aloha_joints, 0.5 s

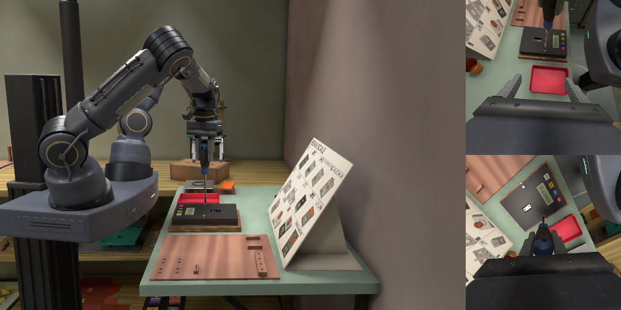R joints -25 56 45 91 -48 73 -165, 327 149 199, 0 1 -100, -95 30 0, 33. L joints 31 15 -21 118 29 66 -150, 296 315 159, 14 -69 -71, -98 -20 0, 89. Torso joints 567. Base. Camera 616 -1023 443, -16 97 -19, 99 17 1
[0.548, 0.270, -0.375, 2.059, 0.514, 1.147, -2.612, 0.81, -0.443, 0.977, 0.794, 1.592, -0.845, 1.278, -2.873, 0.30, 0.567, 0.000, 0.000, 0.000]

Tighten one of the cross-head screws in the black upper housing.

[0.547, 0.271, -0.375, 2.058, 0.514, 1.147, -2.611, 0.81, -0.442, 0.984, 0.788, 1.593, -0.850, 1.271, -2.871, 0.00, 0.567, 0.000, 0.000, 0.000]
